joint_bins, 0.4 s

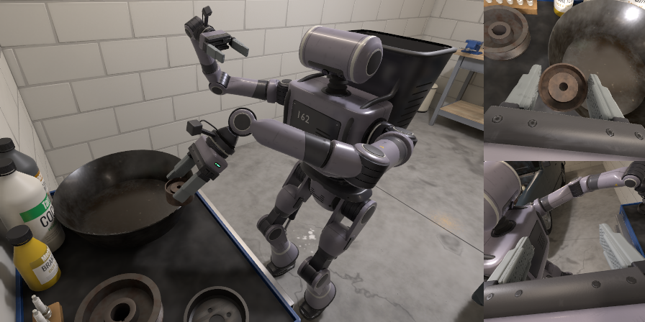R joints 86 50 -29 89 -33 89 -26, 351 -204 349, -17 96 -24, 98 17 -5, 94. L joints 103 18 -83 63 -113 65 38, 692 105 159, 75 -14 -65, -19 -98 -1, 64. Torso joints 333. Camera 861 598 573, -48 -68 -56, -83 55 4

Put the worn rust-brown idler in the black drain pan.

128 128 128 128 128 128 128 255 118 74 133 61 136 100 89 146 128
